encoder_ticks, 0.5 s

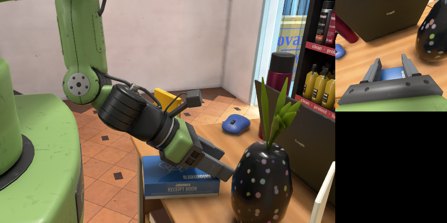R joints -66 83 -7 116 54 -23 -82, 401 189 709, 83 -16 -54, -18 -98 0, 56. Torso joints 165. Camera 135 -288 1043, 28 88 -39, 96 -29 3
1292,2990,1963,3369,2662,1781,1114,56,165

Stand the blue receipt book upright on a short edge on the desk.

1243,2939,2007,3401,2695,1922,1254,94,165
